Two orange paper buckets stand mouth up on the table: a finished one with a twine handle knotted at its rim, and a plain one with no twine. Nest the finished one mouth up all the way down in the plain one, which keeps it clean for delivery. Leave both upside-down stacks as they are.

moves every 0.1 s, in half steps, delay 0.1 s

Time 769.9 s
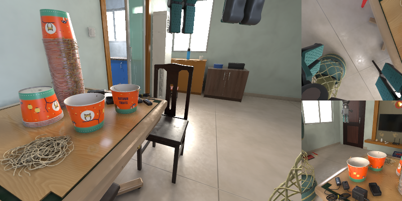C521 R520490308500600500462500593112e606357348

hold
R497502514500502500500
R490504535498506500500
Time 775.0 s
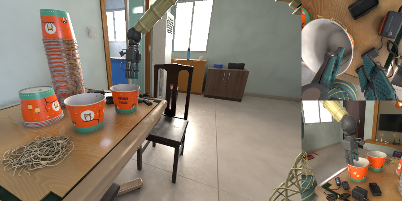C521 R471537458492598482542520588043e567408435

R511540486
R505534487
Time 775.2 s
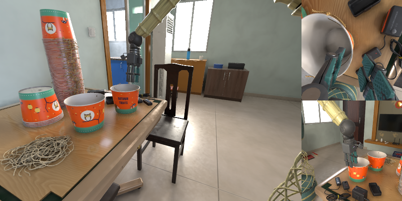C521 R472543457491598482542520588040e567410436

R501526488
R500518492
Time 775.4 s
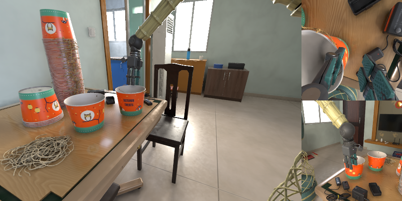C521 R472546455491598482542520588040e566411436

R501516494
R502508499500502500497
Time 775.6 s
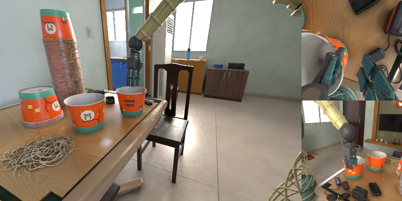C521 R472548455491598482542520588040e565412436

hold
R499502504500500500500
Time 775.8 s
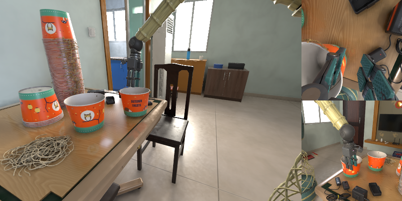C521 R472548454491598482543520588037e565413436

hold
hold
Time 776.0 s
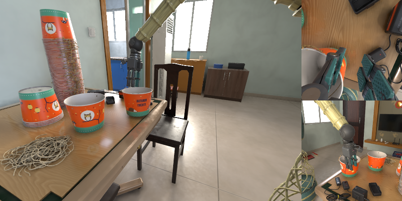C521 R472548455491598482543521588037e565414436

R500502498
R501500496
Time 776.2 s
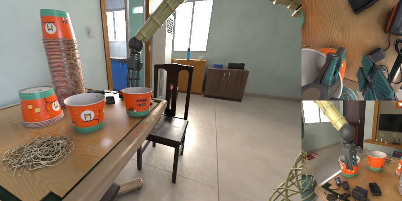C521 R472548455491598481543521588037e565414437

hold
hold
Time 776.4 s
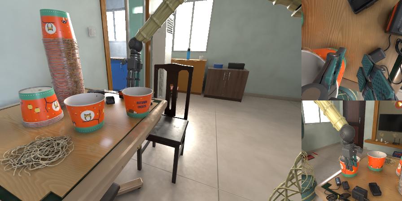C521 R472549455491598481543521588037e565414437

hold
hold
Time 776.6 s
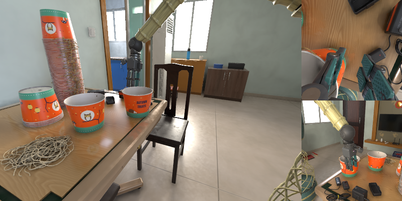C521 R472549455491598482543521588037e565414436

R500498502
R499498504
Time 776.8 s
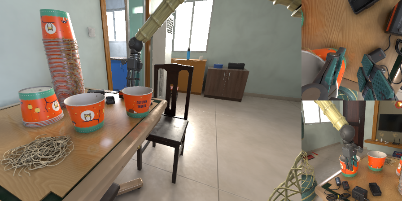C521 R472548455491598482543520588037e565413436

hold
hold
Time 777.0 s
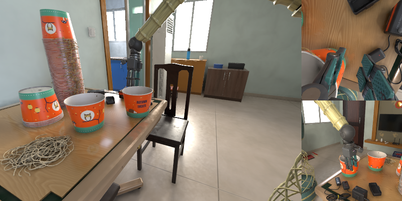C521 R472548455491598482543520588037e565414436

R502496500
R501486502
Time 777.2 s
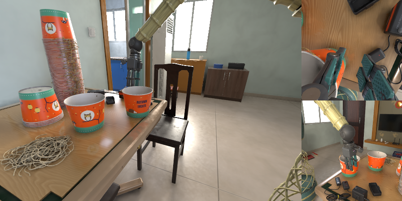C521 R472548455491598482543520588037e564414437

R505470505
R512454501
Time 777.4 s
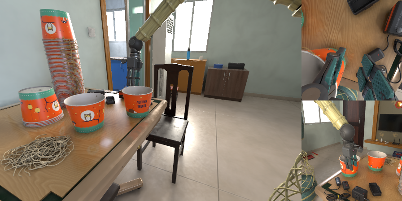C521 R472547456491598482543520588037e565414437

R524446493500500500506
R547458474
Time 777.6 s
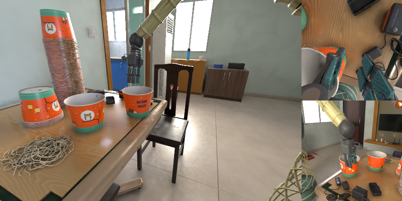C521 R473542456491598481543521588037e567410437

R565476458502500499509
R567486452
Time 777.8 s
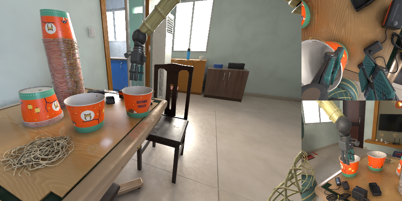C521 R479538454491598481543521588046e571403436

R558492454
R545496463
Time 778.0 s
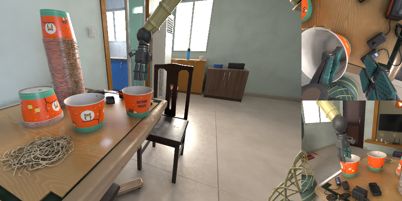C521 R485537450491598482543520588048e574396433

R532498477
R516502491
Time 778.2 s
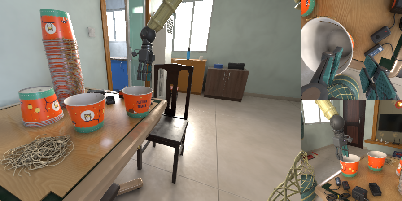C521 R490536446491598483543520588048e577393432

hold
R496506507
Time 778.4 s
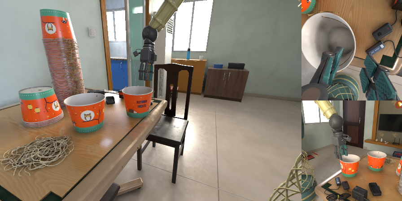C521 R492536444491598483543519588048e577392432

hold
R500498498500498500500
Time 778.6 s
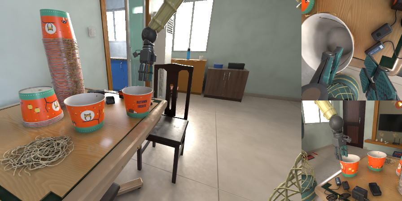C521 R492537445491598482543520588048e577393433

R504494493
R502502490500500500497
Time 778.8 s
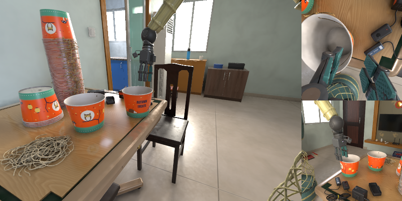C521 R491537446492598482542520588048e577393433

R501518488
R499534487502500500492
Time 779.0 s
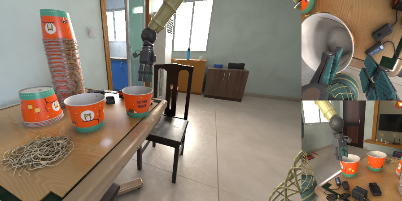C521 R492538445492598482543520588046e577393432

R496538489
R496534493
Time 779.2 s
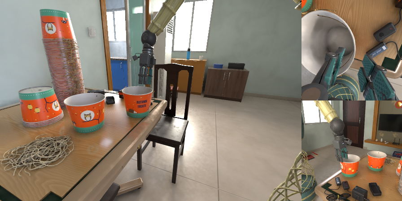C521 R491542443492598483542519589040e575395432

R498528500
R499520504
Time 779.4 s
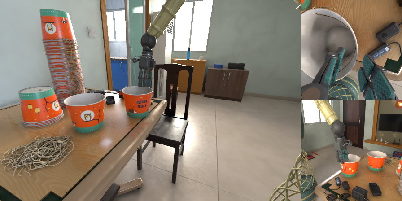C521 R491545442492598483542519589040e573398432

R500508500
R501498494500498502497
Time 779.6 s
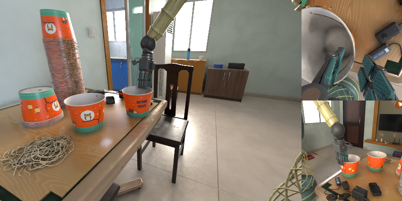C521 R491548443492598483543519588040e572399433

hold
R503494495500500500500
